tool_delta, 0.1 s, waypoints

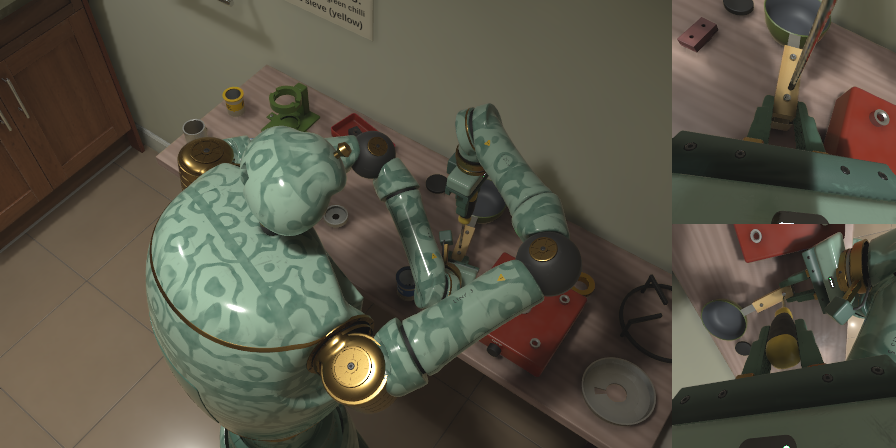R 211 1077 832, 1 100 1, -59 1 -81, 28. L 208 1255 821, 31 60 73, 92 0 -39, 25. Base. Camera 1308, -3 81 59, 100 4 0

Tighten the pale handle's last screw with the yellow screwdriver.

R500500500500500425473 L500500500501499500475 B500500500
